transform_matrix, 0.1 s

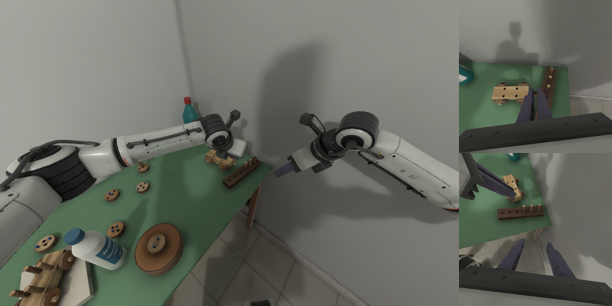R 479 -237 856, 40 17 -90, 38 -93 0, 59. L 595 -74 827, 46 -29 -84, -52 -85 0, 9. Base. Head -6 43. Camera 152 -8 1263, 73 -7 -68, -10 -100 0
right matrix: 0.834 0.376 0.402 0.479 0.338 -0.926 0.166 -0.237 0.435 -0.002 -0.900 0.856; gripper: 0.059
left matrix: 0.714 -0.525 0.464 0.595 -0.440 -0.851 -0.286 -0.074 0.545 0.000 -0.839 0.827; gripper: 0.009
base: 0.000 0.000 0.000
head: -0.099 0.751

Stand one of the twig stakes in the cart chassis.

right matrix: 0.835 0.376 0.402 0.479 0.338 -0.926 0.165 -0.237 0.435 -0.002 -0.901 0.856
left matrix: 0.746 -0.456 0.485 0.623 -0.383 -0.890 -0.248 -0.042 0.545 0.000 -0.839 0.830; gripper: 0.000
